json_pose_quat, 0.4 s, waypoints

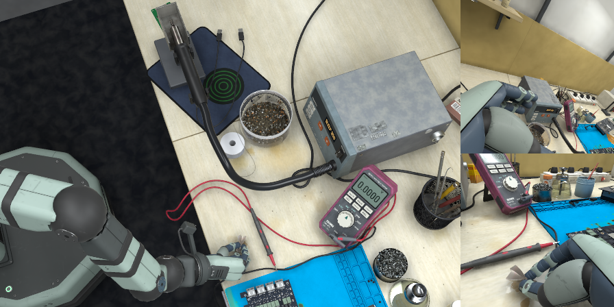R 565 -428 12, 50 51 -70, 71 -70 0, 0, tips 13 32 104, 14 44 105, 6 36 59, -8 34 53. L 543 104 382, -7 -97 -23, -99 4 14, 81, tips 13 10 103, 18 -89 104, 3 -89 105, -11 -90 102. Camera 461 -757 1355, 11 37 -92, 94 -33 -3
{"right": {"position": [0.565, -0.428, 0.012], "rotation": [0.150, -0.851, -0.357, -0.355], "gripper": 0.000, "thumb": [0.013, 0.032, 0.104], "index": [0.014, 0.044, 0.105], "middle": [0.006, 0.036, 0.059], "ring": [-0.008, 0.034, 0.053]}, "left": {"position": [0.543, 0.104, 0.382], "rotation": [0.484, 0.572, -0.536, 0.389], "gripper": 0.081, "thumb": [0.013, 0.010, 0.103], "index": [0.018, -0.089, 0.104], "middle": [0.003, -0.089, 0.105], "ring": [-0.011, -0.090, 0.102]}}

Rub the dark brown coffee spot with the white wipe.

{"right": {"position": [0.553, -0.420, 0.011], "thumb": [0.013, 0.033, 0.103], "index": [0.015, 0.043, 0.105], "middle": [0.006, 0.036, 0.060]}, "left": {"position": [0.543, 0.105, 0.382]}}
